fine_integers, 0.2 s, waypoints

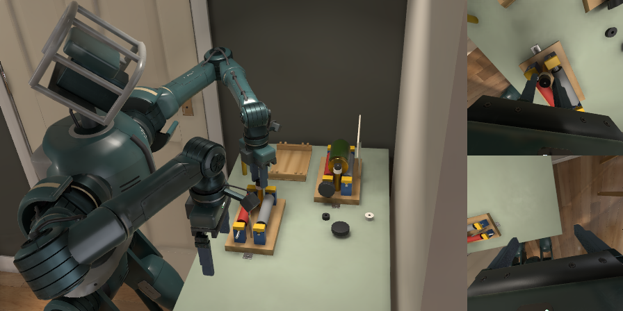R 363 -201 270, 0 -1 -100, 0 -100 1, 110. L 349 250 111, 0 0 -100, 73 -68 0, 31. Base. Camera 635 -919 957, -25 81 -53, 97 23 -9
36295,-20061,26982,31340,6,-5,11000,34860,25005,11149,-28790,-12480,5,3066,0,0,0

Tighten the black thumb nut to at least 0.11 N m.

36304,-20080,26950,31420,1,-1,11000,34876,25043,11164,-20777,-23512,40,3066,-2,-3,0
